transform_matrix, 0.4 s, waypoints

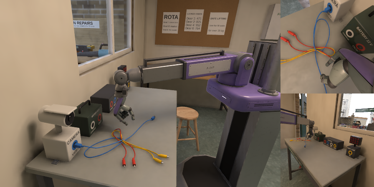R 684 137 73, -63 13 -76, 77 2 -63, 13, tips 15 25 122, 15 70 123, 6 36 87, -9 31 78, -18 32 71. Base. Camera 733 864 514, -13 -92 -37, -99 13 3
matrix: 0.067 0.772 -0.632 0.684 0.991 0.023 0.133 0.137 0.117 -0.635 -0.764 0.073; gripper: 0.013; thumb: 0.015 0.025 0.122; index: 0.015 0.070 0.123; middle: 0.006 0.036 0.087; ring: -0.009 0.031 0.078; little: -0.018 0.032 0.071
base: 0.000 0.000 0.000

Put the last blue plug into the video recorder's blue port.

matrix: -0.465 0.753 -0.466 0.657 0.883 0.432 -0.183 0.117 0.063 -0.496 -0.866 0.072; ring: -0.009 0.030 0.078
